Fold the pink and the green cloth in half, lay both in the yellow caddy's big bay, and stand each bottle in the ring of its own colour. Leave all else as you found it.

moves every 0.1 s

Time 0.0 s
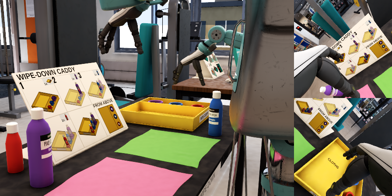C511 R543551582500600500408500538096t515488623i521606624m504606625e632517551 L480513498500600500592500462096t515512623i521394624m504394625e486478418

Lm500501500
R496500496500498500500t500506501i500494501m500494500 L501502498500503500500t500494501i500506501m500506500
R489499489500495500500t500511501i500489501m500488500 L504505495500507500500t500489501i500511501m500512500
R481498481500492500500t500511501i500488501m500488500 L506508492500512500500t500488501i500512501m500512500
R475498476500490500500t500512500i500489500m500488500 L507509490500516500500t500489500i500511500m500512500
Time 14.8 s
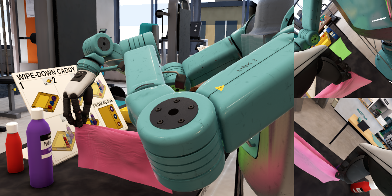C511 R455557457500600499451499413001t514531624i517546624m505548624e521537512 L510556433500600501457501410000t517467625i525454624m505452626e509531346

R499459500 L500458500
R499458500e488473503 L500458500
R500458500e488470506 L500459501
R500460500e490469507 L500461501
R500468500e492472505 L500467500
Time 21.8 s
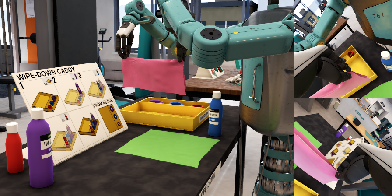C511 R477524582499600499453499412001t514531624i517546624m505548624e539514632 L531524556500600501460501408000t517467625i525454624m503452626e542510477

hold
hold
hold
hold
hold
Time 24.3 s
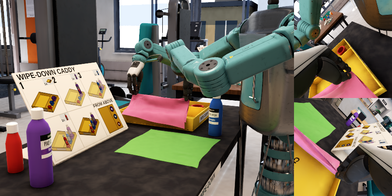C511 R487566604499600499453498412001t514531624i517546624m505548624e559539651 L541566577501600501459501409000t517467625i525454624m503453625e548533490

R509525519 L510525519
R509525519 L510525519
R510525519 L509525519
R509525519 L509525519e503504514
R509525520 L510525519e499496513
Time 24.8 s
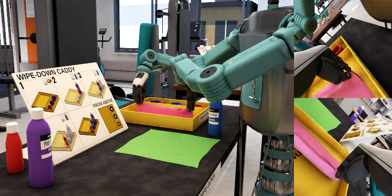C511 R491579613499600499453498412001t514531624i517546624m505548624e568543657 L546579587501600501459501409000t517467625i525454624m503453625e551538498

R509525519 L509524519e498493514
R509523517 L508522517e501499514
R507519515 L507518514e505504513
R504511508 L504511508
hold
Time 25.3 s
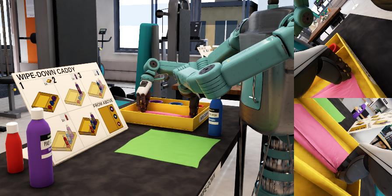C511 R496590622499600499453498412001t514531624i518546624m505548624e574545659 L550590595501600501459501409000t517467624i525455624m503453625e552538505

Li496507497
R500501501
hold
R500500501t503517495i502491496m499500499 L500500500t501487496i496504498m501503498
R500499501t502502499i503505501m499515503 L501498501t500503500i499490503m500487502
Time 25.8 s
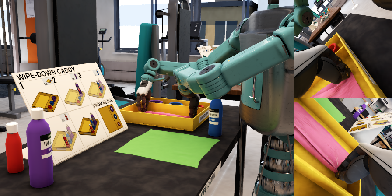C511 R496590622499600499453499412001t514532624i519547624m504549624e574545660 L550590596500600501459501409000t515463624i522456623m504452625e552538505

R500497502t501482501i502530503m499531503 L501497502t500524502i499468505m500472502
R501496502t500473501i502542502m500533502 L501496502t501532501i502456503m500463500
R500492500i501533500 L500493501t500526500i500464500m501473499
R499487497t500487499i501517498m500514499 L500487500i499480497m501480498
R497480495t500494499m500507499 L499479497i499493497m501484498e491487495
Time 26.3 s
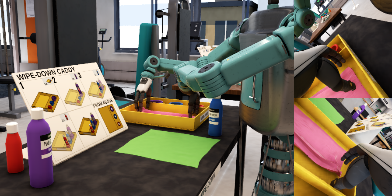C511 R496587622499600499453499412063t515507625i521586626m504584626e574544660 L550587595500600502459502409062t515493625i522415627m504418626e551537504

R496473491 L496472492i499497499m500487498e486477490
R495468488t500499500 L494468489e486475488
R494466488 L494466489m500502501e487473488
R495464491 L496464490m500505501e488471489
R497461494 L497461493m500505501e490470492
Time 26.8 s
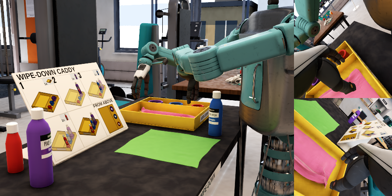C511 R493568617499600499453499412068t515505624i521588626m504588625e568539660 L547568590500600502459501409069t515495624i521412626m504410625e544523498

R498458495 L498458495e492470495
R499456496 L499456496e493472497
R500459489 L500459490e495477491
R500468475 L500468477e496484478
R499479461 L498479463e498490467
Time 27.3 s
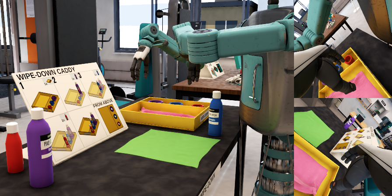C511 R493549611499600499453498412068t515505624i521588626m504588625e560532658 L547549585500600501459501409068t515495624i521412626m504411625e540510493

R498490452 L498490454
R498497449500501500500 L498497451
R499500447 L499501450
R499500447 L499501449
R498500448 L499500449500501499500
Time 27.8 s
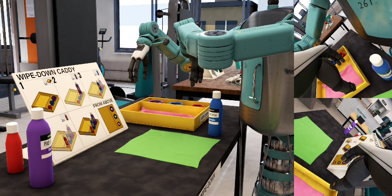C511 R492546581499600499452499412068t515505624i521588626m504588625e551533644 L546546556500600502459502409068t515495624i521412626m504411625e544511468

R498501448 L499500450e518499457
R499500448 L499500451
R499500448 L499501450499501500500
R499500447 L499501450
R499501447 L498500450
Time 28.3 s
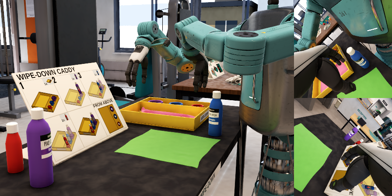C511 R491546556500600499452499412068t515505624i521588626m504588625e543532625 L546546532500600502458502409068t515495624i521412626m504411625e556512445

R499500448500501501500 L498500450
R498506452 L499506453e530497470
R499518459 L499518460e528501476
R499530471499500500500 L499530472e521509486
R499539486 L499539486e513514494
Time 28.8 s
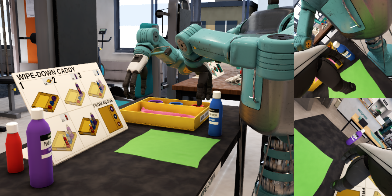C511 R490555532499600499451499413068t515505624i521588626m504588625e541531608 L545555509501600502458502409068t515495624i521412626m504411625e571513431

R499544497 L499544496e506515500
R500545500 L500545500
R500541500 L500541501
R501534500 L500533500
R500523500 L500522500
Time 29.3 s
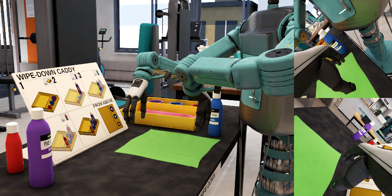C511 R490575532499600499452499413068t515505624i521588626m504588625e547541608 L545575509501600502458502409068t515495624i521412626m504411625e574522432

R500510500 L500510500
hold
L500500500
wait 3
R500499501
hold
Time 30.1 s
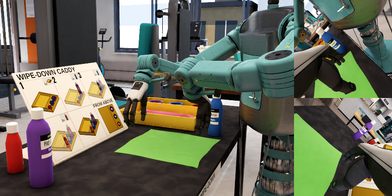C511 R490577532499600499451498413068t515505624i521588626m504588625e547542608 L545578509500600501458502409068t515495624i521412626m504411625e574523432

hold
hold
R500513500 L502513498500501500500
R500526499500501500500 L503525497
R500529499 L504528496
R500524499 L503524497
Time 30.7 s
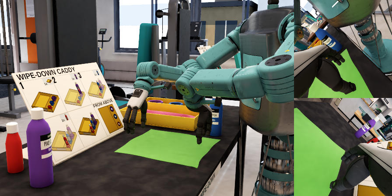C511 R490584532499600499451498413068t515505624i521588626m504588625e549544607 L546584508501600501457502410068t515495624i521412626m504411625e575526432

R500518500 L502518498
R500513500 L501513499
R500511500 L500511500
R500510500 L500510500
R500506500 L500506500
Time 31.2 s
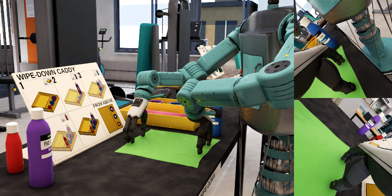C511 R490593532499600499451498413068t515505624i521588626m504588625e551546606 L546593507501600502457502410068t515495624i521412626m504411625e576529433

hold
Lt501500500
hold
Rt501503500i500498500m500497500 Lt501496500i500502500m500503500
Rt501505500i500496500m500495500 Lt500494500i500504500m500505500
Ri500496500m500495500 L500502499
Ri500496500m500495500 Lt500494500i500505500m500505500
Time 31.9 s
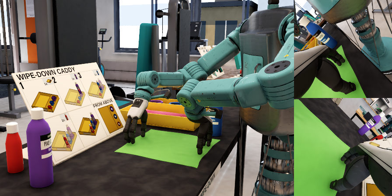C511 R490593532499600499451499413064t515506624i521585626m504585625e551546605 L546593507500600501457501410065t515494624i521413625m504414625e576529433

Rt500505500i500495500m500495500 Lt500494500m500505500
Rt500505500m500495500 Li500505500m500505500
Rt500506500i500495500m500495500 Lt501494500i500505500m500505500
Ri500495500m500495500 Lt501494500m500505500
Ri500495500m500494500 Lt501494500i500505500m500505500
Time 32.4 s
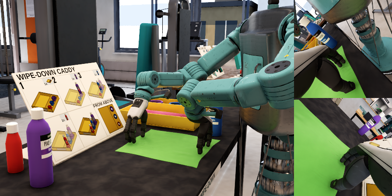C511 R490593532499600499451499413057t515507624i521579626m504580626e551546605 L546593507500600502457501410059t515492624i521417626m504419625e576529433

Rt500506500i500495500m500494500 Lm500505500
Ri500494500m500494500 Lt500494501i500505500m500505500
Rt500506500i500494500m500494500 Li500505500m500505500
Rt501506500i500494500m500494500 Lt500494500i500505500m500505500
Rt501506500i500494500m500494499 Li500505500m500505500
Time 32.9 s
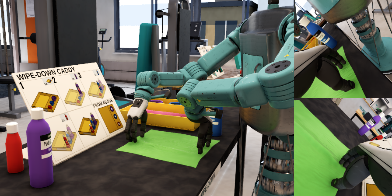C511 R490593532499600499451498413046t514511624i521571626m504573626e551546605 L546593507500600501457501410051t515489625i521421626m504426625e576529433

Rt501506500i500494500m500494499 Lt501500500i500505500m500505500
Rt500506500i500494499m500494499 Lm500505500
Rt500507500i500493500m500495500 Li500506500m500505500
Ri500494500m500495500 Li500506500m500505500
Rt500502500i500495500m500496500 Li500507500m500505500
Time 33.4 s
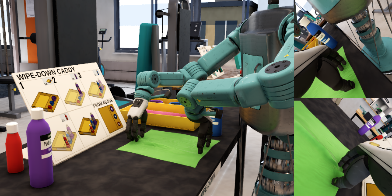C511 R491593532499600499451499413034t515514625i521561626m504564625e551546606 L546593508500600502457502410046t515490625i521423626m504434625e576529433

Ri500493500m500495500 Li500502499m500505500
Ri500493500m500495500 Lm500505500
Ri500493499m500495500 Lm500505500
Ri500491499m500495500 Lm500505500
Ri500492498m500495500 Lm500506500
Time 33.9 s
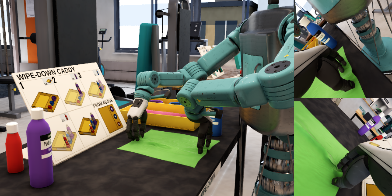C511 R490593532499600499451498413025t515514624i522553626m504556625e551546605 L546593507500600502457502410041t515489625i521425625m504440626e576529433

Ri500494499m500495500 Lt500495500i500501500m500502499
Rm500495500 Lt501487499i500506500m500504498
Rm500495500 Lt501480497i500511498m500506497
Rm500495500 Lt501478496i500512497m500507497
Rt501514499i499496499m500498499 Lt502480496i500510498m500507498
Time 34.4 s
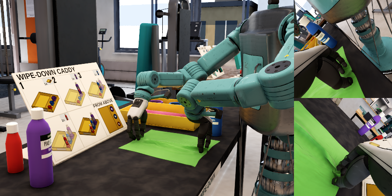C511 R490593532499600499451498413019t515514624i522547625m504549626e551546605 L546593507500600501457501410019t515475623i521435623m504447623e576529433

Rt501521497i498492496m500496497 Lt501487498i500507499m500506499
Rt502527495i498488495m501494497 Lt501492499i500505500m500505500
Rt502522495m501494498 Lt500494499i500505499m500505499
Lt501493498i499505499m500506499
Rt502517496m500497499 Lt501492498i499505499m500507499
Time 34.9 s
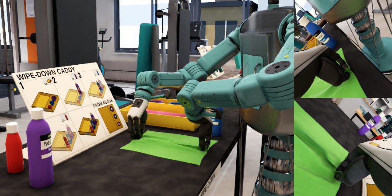C511 R491593532499600499451498413000t515528624i520542623m505544623e551546605 L546593507500600501457502410000t516464621i521444622m504453623e576529433

Lt501492498i500505500
Rt502517495 Lt500492498i500504500m501506498
Rt502517495 Lt500490497i500505499
hold
Li500505499
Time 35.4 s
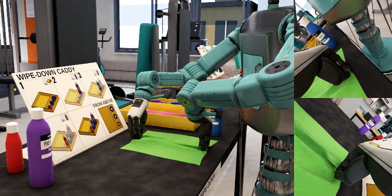C511 R491593532499600499451498413000t515529624i520543623m505543623e551546605 L546593507500600502457502410000t516463622i521448623m504454624e576529433

R499494500 L500494499t500489497e498494498
R499480500 L500480499
R499466500e491488507 L499466500t501488496i500505498
R500458501t502517495 L500458501
R500456501 L500456501i499506498
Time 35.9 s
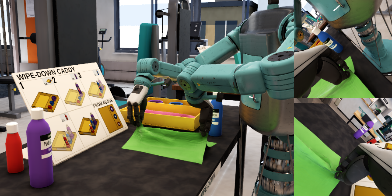C511 R490578532499600499451498413000t515529624i520543623m505543623e548542608 L546578507500600501457501410000t517462622i521448623m504454625e576523431

R500455500 L500455500
R501455500 L501455500
R501455500 L501455500i500506497
R500455500 L500455501e495481498
R500454500 L500455501e494480499
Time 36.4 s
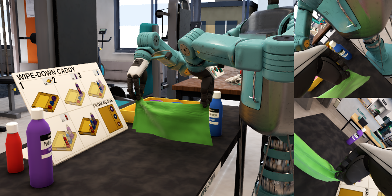C511 R490554532499600499451498413000t515529624i520543623m505543624e542533608 L546554507500600501457501410000t517462622i521448623m504454625e574514429

R500455500 L500456500
R500455500 L500456500
R499456504 L499457505
R497459511 L497459512
R493466524 L492466523
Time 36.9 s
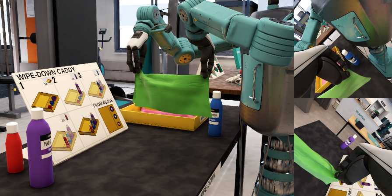C511 R490533534499600499451498413000t515529624i520543623m505543624e537521606 L546533509500600501457501410000t517462622i521448623m504454625e569505432

R489477537500499500500 L488476535500499500500e470487526
R486487546 L485486544e467489533
R485493549 L484493547e469492535
R486496550 L484496547
R486497550501499500500 L484497547501499500500
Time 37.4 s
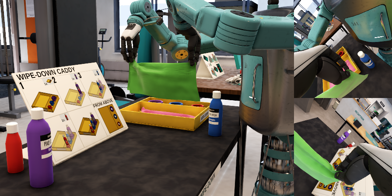C511 R483525560499600498452498413000t515529624i520543623m505543624e537517620 L538525534501600501458501409000t517462622i521448623m504454625e552500449

R485496549 L485497547
R485496547500499500500 L485497545
R488497541 L486497539500499501500
R491498533 L490498531e490492529
R494498521 L494499520
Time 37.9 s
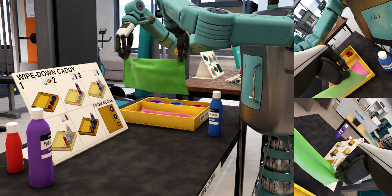C511 R476524581499600498453498412000t515529624i520543623m505543624e538515631 L531524555501600501459501409000t517462622i521448623m504454625e543497469

R497499509 L497500508
hold
hold
hold
hold
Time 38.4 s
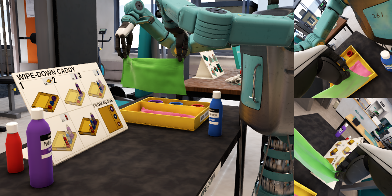C511 R476524583499600499453498412000t515529624i520543623m505543624e539514632 L531524556500600502459501409000t517462622i521448623m504454625e542497471

hold
hold
hold
hold
hold
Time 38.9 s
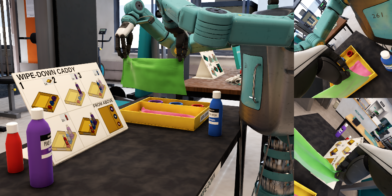C511 R476524582499600499453498412000t515529624i520543623m505543624e539514631 L531524555500600502459502409000t517462622i521448623m504454625e542497471

hold
hold
hold
hold
hold
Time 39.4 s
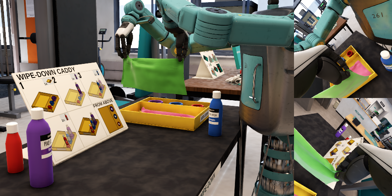C511 R476524582499600499453498412000t515529624i520543623m505543624e539514631 L531524555500600502459502409000t517462622i521448623m504454625e542497471

hold
hold
hold
hold
hold
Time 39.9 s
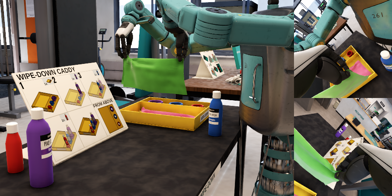C511 R476524582499600499453498412000t515529624i520543623m505543624e539514631 L531524555500600502459502409000t517462622i521448623m504454625e542497471

hold
hold
R500512500 L500512501
R500524500 L501524501
R500531501 L501530501
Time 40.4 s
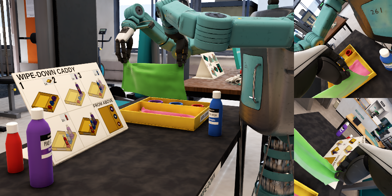C511 R476530582499600499453498412000t515529624i520543623m505543624e539517632 L531530556500600501459501409000t517462622i521448623m504454625e543500471

R501530501500499500500 L501530501
R501530501 L501530501500499500500
R501530500 L501530501e502513497
R501531501 L501531501e502513497
R501530502 L501530502e502514499
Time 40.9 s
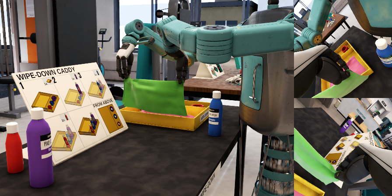C511 R476545583499600499453498411000t515529624i520543623m505543624e543527634 L531545556500600502460502408000t517462622i521448623m504454625e543508469

R504528508 L504527508
R507524515 L508523515
R510518522 L511518522
R512513526 L513513527
R513512527 L513513528
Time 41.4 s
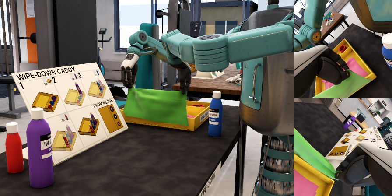C511 R480556591499600499453498411000t515529624i520543623m505543624e550534641 L536556565500600501460501408000t517462622i521448623m504454625e543514476

R513514527 L513514527
R512517525e517506521 L512517525
R511520523 L511520523
R510522522 L510522521
R509524521 L510523519e501509517
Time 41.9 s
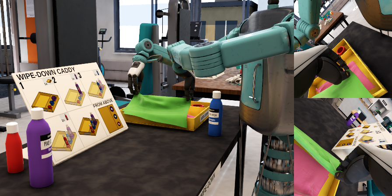C511 R487567606499600499454498411000t515529624i520543623m505543624e559539652 L542567579501600501460501408000t517462622i521448623m504454625e542519487

R509525520 L509524519
R509525519 L509524520
R509524519 L509525520
R509524519 L509524519
R510525520 L510524519
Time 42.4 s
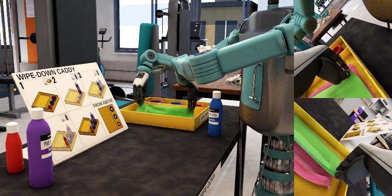C511 R492580616499600498454498411000t515529624i520543623m505543624e568543657 L547580590500600501460501408000t517462622i521448623m504454625e544526497

R509524520 L509524519
R508522518 L508522518
R507518514 L507518515e510517515
R504510508 L505510508e508513508
R501504503 L502503502
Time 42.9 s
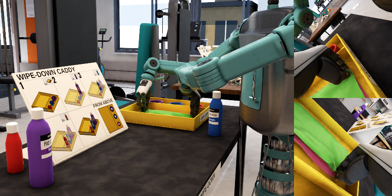C511 R496589623499600499454498411000t515529624i520543623m505543624e574545660 L551589597500600501460501408000t517462622i521448623m504454625e549533505

Lt500488496
hold
Ri500492496 Lt500489496m501505497
R500499501t501508498i501503501m499508502 L500499501t500498499i499497500m500495500
R501498501t500492501i502527505m499527504 L500497502t499515502i500480503m499477502
R501497501t500481501i502538503m499538503 L501496502t498528502i500471502m500468501
